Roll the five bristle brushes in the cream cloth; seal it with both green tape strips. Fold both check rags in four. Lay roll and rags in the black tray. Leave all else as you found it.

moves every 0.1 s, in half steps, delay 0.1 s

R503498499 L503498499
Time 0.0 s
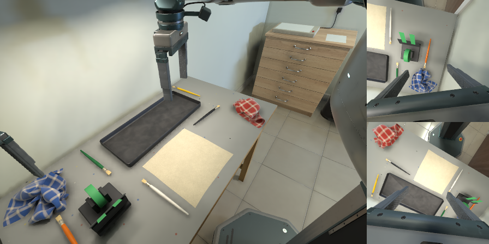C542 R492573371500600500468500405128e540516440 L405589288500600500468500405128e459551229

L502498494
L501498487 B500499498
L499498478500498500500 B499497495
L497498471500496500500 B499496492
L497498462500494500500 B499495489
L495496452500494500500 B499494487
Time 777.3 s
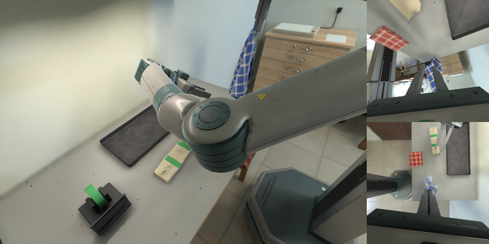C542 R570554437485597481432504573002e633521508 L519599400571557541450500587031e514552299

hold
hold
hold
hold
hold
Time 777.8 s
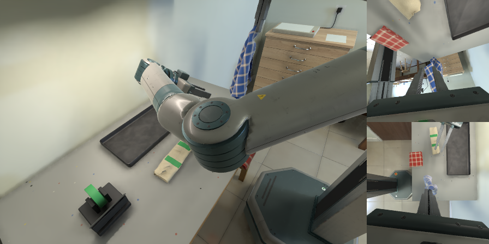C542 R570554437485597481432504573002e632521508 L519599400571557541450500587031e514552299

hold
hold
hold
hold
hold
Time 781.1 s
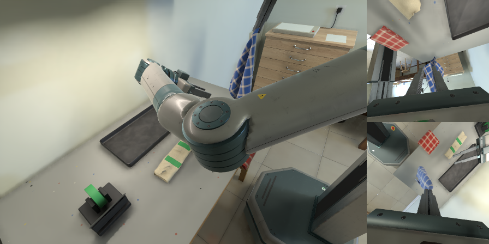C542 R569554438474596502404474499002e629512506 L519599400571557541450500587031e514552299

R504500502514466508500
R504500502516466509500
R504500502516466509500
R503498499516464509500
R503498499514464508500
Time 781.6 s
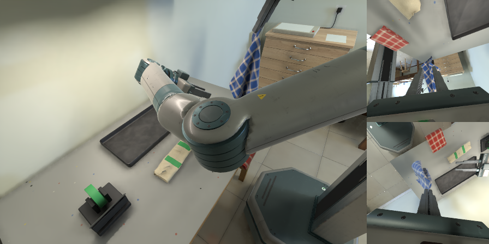C542 R569554438466594505409469471002e631512507 L519599400571557541450500587031e514552299

R502498501514464508500
R502498501514466508500
R502498501516466509500
R504498502516466509500
R504498502516464509500
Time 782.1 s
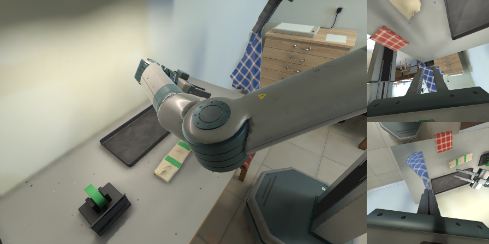C542 R569554438459591505423469445002e633513508 L519599401571557541450500587031e514552299

R502498501514464508500
R502500501514464508500
R502500501514466508500
R504500500514466508500
R503498499514464508500
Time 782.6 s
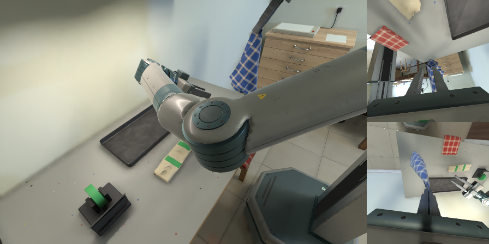C542 R569554438452588503442471423002e636514510 L519599400571557541450500587031e514552299

R504498500514464508500
R502498501513464510500
R502500501513464510500e526524511
R502500501513464510500
R502498501514464508500
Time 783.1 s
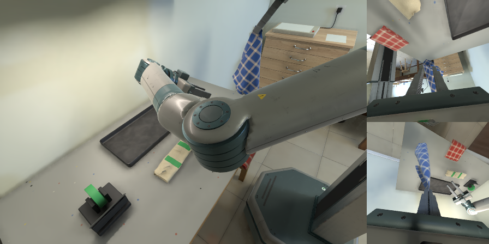C542 R569554438446584498467477408002e641516513 L519599400571557541450500587031e514552299

R502498501514466508500
R504498502514466508500
R503500499514464508500
R503500499514464508500
R503500499512464507500
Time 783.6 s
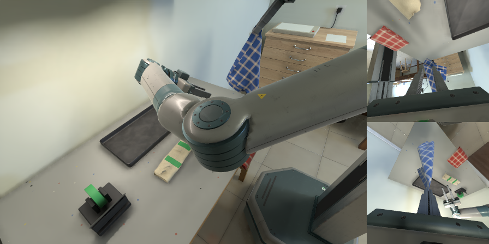C542 R569554438442581492494486401002e647519515 L519599400571557541450500587031e514552299

R502498501511466509500
R502498501511468509500
R502498501510474507500
R503498499507482505500
R503498499504490502500
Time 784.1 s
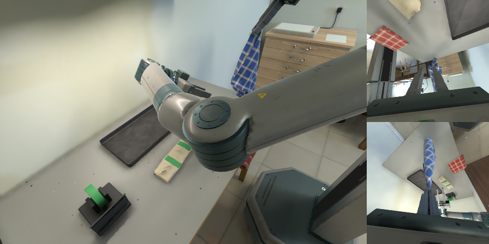C542 R569555439440579485518495402002e653522518 L519599401571557541450500587031e514552299

hold
hold
hold
hold
hold
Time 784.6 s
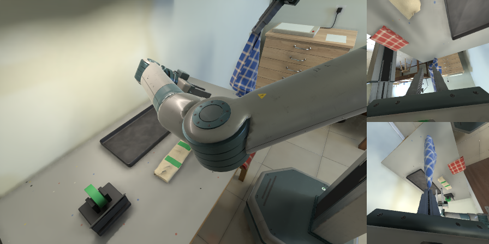C542 R569555439441579484521496402002e654522518 L519599401571557541450500587031e514552299

hold
hold
hold
hold
hold
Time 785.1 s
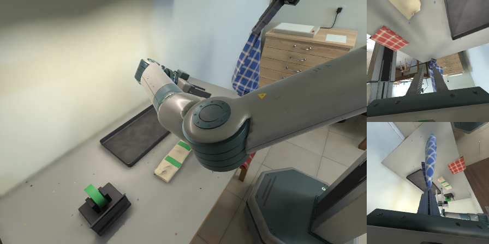C542 R569555439441579484521496402002e654522518 L519599401571557541450500587031e514552299

hold
hold
hold
hold
hold
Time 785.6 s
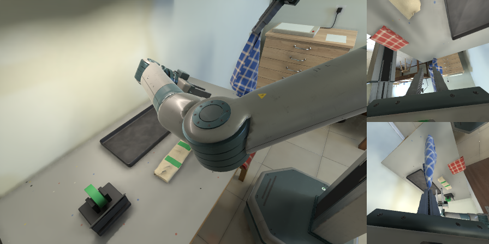C542 R569554439441579484521496402002e654522518 L519599401571557541450500587031e514552299

hold
hold
hold
hold
hold
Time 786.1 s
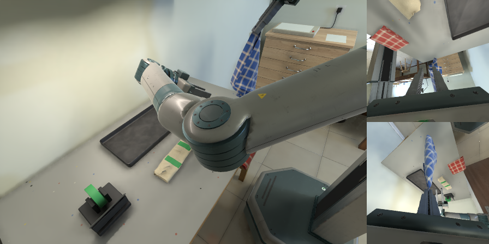C542 R569555439441579484521496402002e654522518 L519599401571557541450500587031e514552299

hold
hold
hold
hold
hold
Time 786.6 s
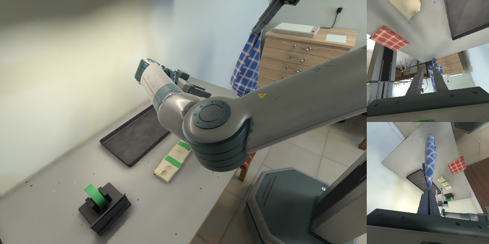C542 R569555439441579484521496402002e654522518 L519599401571557541450500587031e514552299

hold
hold
hold
hold
hold
hold
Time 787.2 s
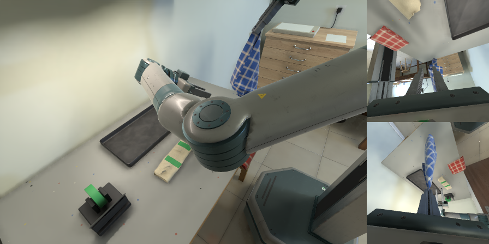C542 R569555439441579484521496402002e654522518 L519599401571557541450500587031e514552299

hold
hold
hold
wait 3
L506496507500504500503
L511496516500508500500
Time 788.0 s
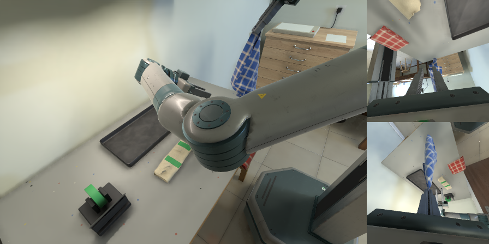C542 R569555439441579484521496402002e654522518 L519599401571557541450500587031e514552299

L521494533500516500500
L528494547499524497495
L537494555500530496500e493506608
L543496558500532496500e496504616
L548498556497532497500e501502614
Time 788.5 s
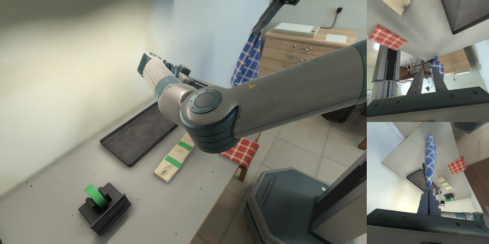C542 R569555438441579484521496402002e654522518 L523599408577556531462501592029e512553312

L553498553497530497500e507506616
L555500550496530494500e514506615
L558502547496530494500e520506611
R503500499 L560504543494530493503e524506611
L561506540494528493500e527506605
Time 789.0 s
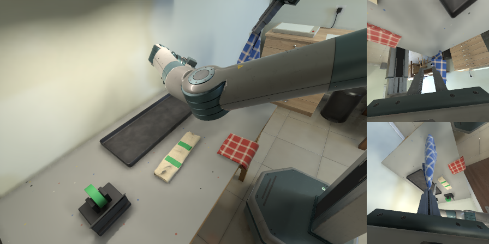C542 R569554439441579484521496402002e654522518 L534599420584553511484504599029e513554335

L564508534492526492496
L561508531494524493500
L550506521493520495500
L536504513497514497500
L520502504
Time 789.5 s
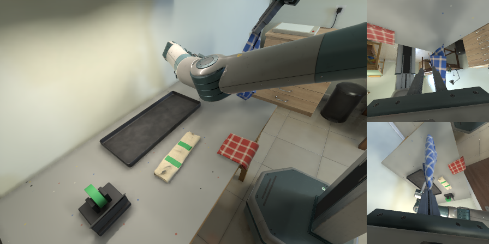C542 R569555439441579484521496402002e654522518 L546601428587548492504509600028e519556355

hold
hold
L501498498
hold
hold
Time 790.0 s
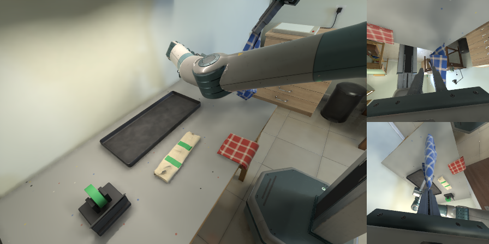C542 R569555439441579484521496402002e654522518 L548601429587547489507509599028e520557357

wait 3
L503500497497498501500
L508502497496498500500
L514508497491496501500
L520512498488494502500
L525514498486492503500
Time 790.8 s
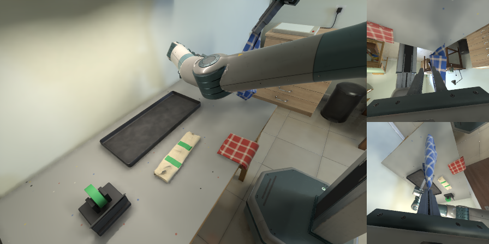C542 R569555439441579484521496402002e654522518 L550602429587547489506513599028e520557357

L528514497488492502500
L526516496490494502500
L528516495493496501500
L528516495493498501500
L528514495496498500500
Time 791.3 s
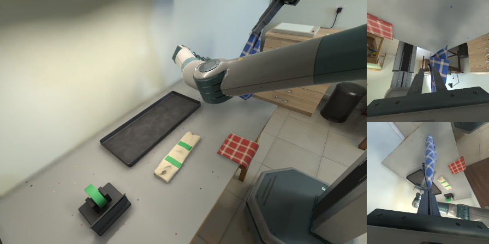C542 R569555439441579484521496402002e654522518 L555606429587547489501521598028e521560355

L526512496497498501500
L524512495497498501500
L519508495e502504501
L515506496e501502503
L510502498e503502503
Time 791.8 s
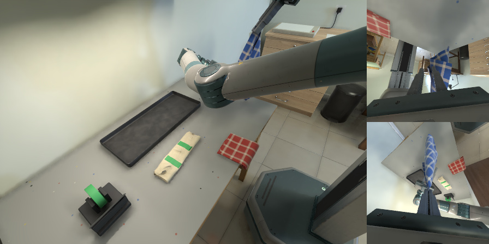C542 R569555439441579484521496402002e654522518 L560609428587548489500524597028e521562354

Le502500505
hold
hold
hold
hold
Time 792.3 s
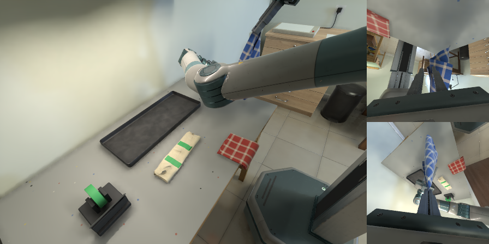C542 R569555439441579484521496402002e654522518 L561609428587548489500524597028e521562354

hold
L502498496
L500498496
hold
hold
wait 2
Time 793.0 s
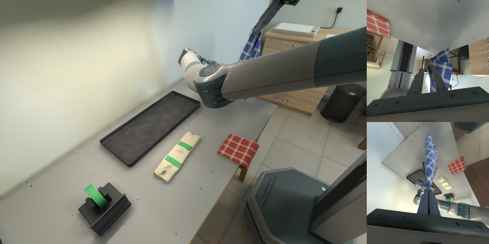C542 R569555439441579484521496402002e654522518 L561609428587547489500524597028e521562353

hold
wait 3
L501498498500500500496
L503498499
hold
hold
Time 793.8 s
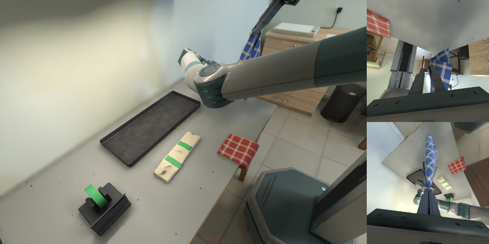C542 R569555439441579484521496402002e654522518 L561609428587547489500524597024e521562353

L503498499500500500490
L503500499
L504500500500500500493
hold
L504500500500500500495
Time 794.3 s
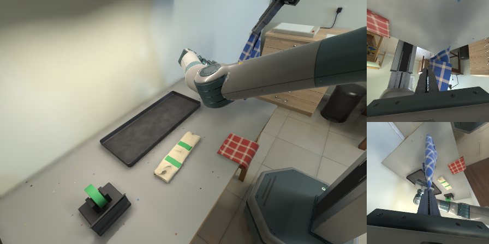C542 R569555439441579484521496402002e654522518 L561609428587547489500524597003e521562354

hold
hold
hold
hold
hold
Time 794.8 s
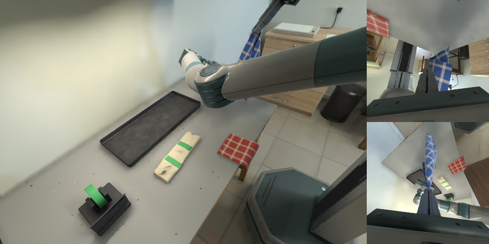C542 R569555439441579484521496402002e654522518 L561610428587547489500524597002e521562354

hold
hold
hold
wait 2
R503498499498504499500 L499498497502498501500
R503500499496508498500 L496496494506496502500
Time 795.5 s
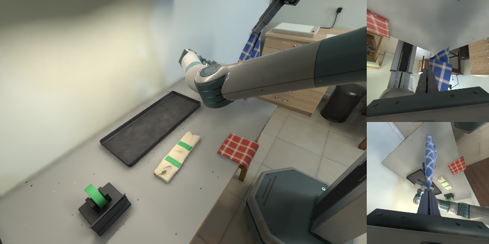C542 R569555439441579484521496402002e654522518 L561610428587547489500524597002e521562354

R504502500491518496500 L491492492507494503500
R506504501488526493500 L486488487511494505500
R507504503484532491500 L480486485510492507500
R509504504485536489500 L480486485512492507500
R509506504483536488500 L480486485511490509500
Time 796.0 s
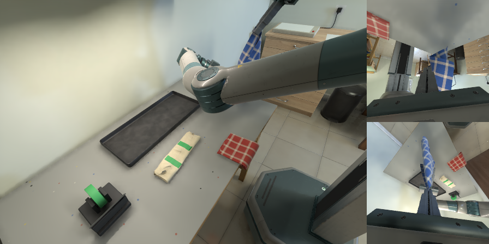C542 R570556440442580487504487401002e653522517 L558608426586551495495518598002e519562348

R509506504483538488500 L482486486511490509500
R508506506482536490500 L482484486509488508500
R510506507482536490500 L483484484509488508500
R510506507483536488500 L483484484507488509500
R510508507483538488500 L485484485507490509500
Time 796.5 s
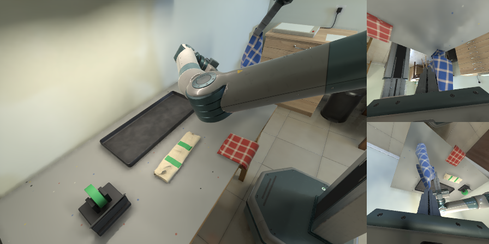C542 R571557441446584492476475406002e650522516 L554605423582557506486510598002e516559337

R508508506483538488500 L485482485506490511500
R510508507483538488500 L487482486504488511500e487476460
R510508507483536488500 L489480484503486512500e488476458
R512508507483536488500 L489480484502486512500e489476460
R513510506483536488500 L490478483501486513500
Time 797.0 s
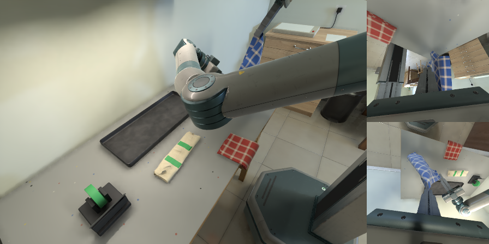C542 R573559443452588496448468421002e648523516 L551602420576563515476505597002e513555327

R513510506483536488500 L491478485499486513500
R510510507483536488500 L494476484499484513500
R512510507483536488500 L496476485496484514500
R512512507483536488500 L498474484496484514500
R514512508483536488500 L500474485494484515500
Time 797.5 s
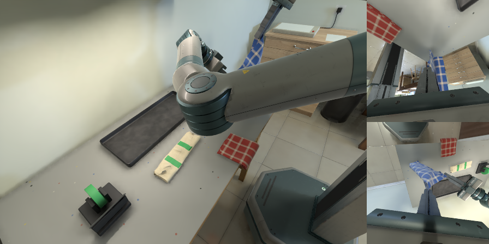C542 R575562445459591496426465442002e647524515 L549597417567571523465503594002e511550318

R514512508483538488500 L502474486492482514500
R514510508484538487500 L502472486492482514500
R512512507486538487500 L502474486492482514500
R512512507486536487500 L502472486491482516500
R512512507486536487500 L502474486491482516500
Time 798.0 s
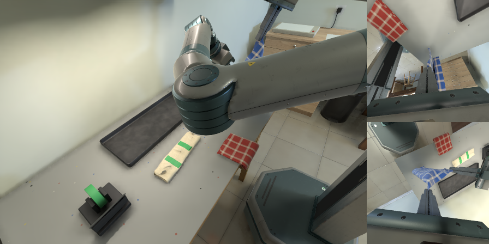C542 R577565447467594496410467470002e647525515 L549592414555579526452504588002e510543312

R514512508486538487500 L503472488491482516500
R517512507488538488500 L505474489490484513500
R515512506488538488500 L505472489490484513500
R515512506488538488500 L505474489490484513500
R514512508488538488500 L505472489491482516500
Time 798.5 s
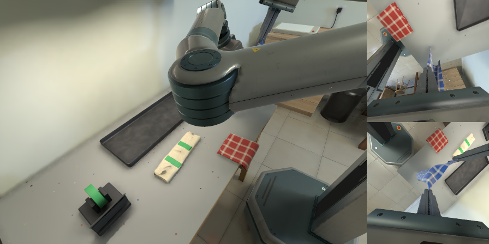C542 R580568448475597494403475499002e648527515 L549586412543586527441505581002e509536310

R514512508488538488500 L507474490489482515500e494460508
R515512506488538488500 L507472490489482515500
R515512506488538488500 L507474490490484513500
R514512508488538488500e510504502 L507472490490484513500
R514512508488538486500 L507474490490484513500
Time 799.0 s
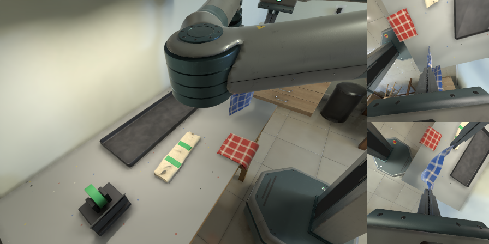C542 R582571450482598491406485529002e649529516 L550581409530592525430503572002e508528311

R515510506488538486500 L507472490489484515500
R513510506490538489500 L508474492491484516500
R513510506490536489500 L508476492492484514500
R511508505492528492500 L507480494493486510500
R507506503494520493500 L505486493495490507500
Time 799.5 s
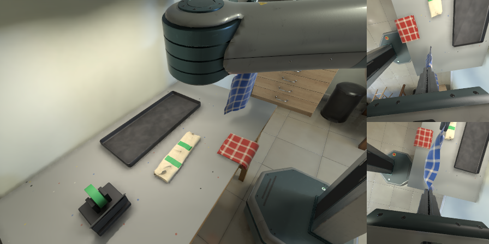C542 R585574452488599487417497555002e652530517 L551576408517596521422500563002e507521316

L503490497497496503500
R503500499
hold
hold
hold
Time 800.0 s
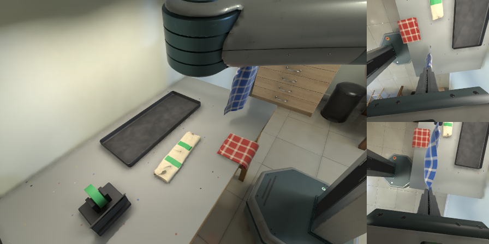C542 R585574452490599486420500560002e652531517 L551574407515597519420500560002e507518318

hold
hold
hold
hold
hold
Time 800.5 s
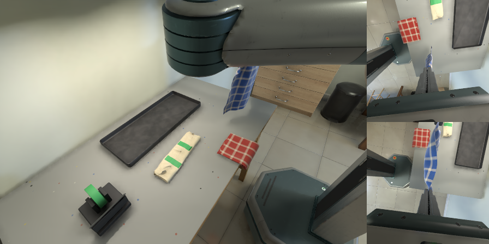C542 R585574452490599486420500560002e652531517 L552574407515597519420500560002e507518318

hold
hold
hold
hold
hold
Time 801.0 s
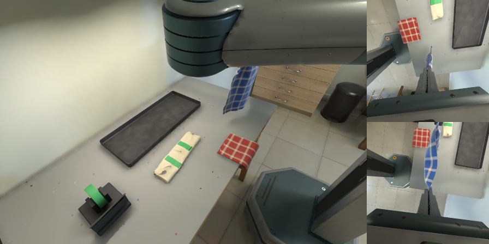C542 R585574452490599486420500560002e652531517 L552574407515597519420500560002e507518318

hold
hold
hold
hold
hold
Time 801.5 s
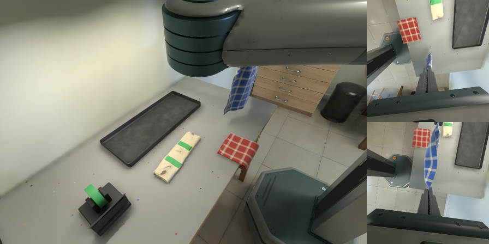C542 R585574452490599486420500560002e652531517 L552574407515597519420500560002e507518318

hold
hold
hold
hold
hold
R511498494498500499500 L508498491497500501500
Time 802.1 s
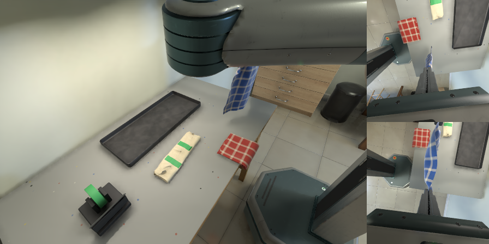C542 R585574452490599486420500560002e652531517 L552574407515597519420500560002e507518318

R521498487497500497500 L518498484494500499500
R542498474494500493500 L538498468490502498500
R557498464492498488500 L552498455485502496500
R572500455491498485500 L563500444482504492500
R576502450489496484500 L567502440480504491500
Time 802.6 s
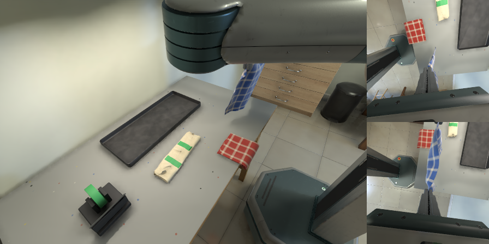C542 R593574448494598483420505560002e654531517 L558574402516598513421505561002e507517319

R577504448487496484500 L569506441481504489500
R575508447485496485500 L571508441481504489500e501500518
R576512446485496485500e516516503 L571512441481504488500e500506511
R573518447485496485500e518520503 L570516443484502487500e501514509
R568526449485496485500 L567528446485502485500
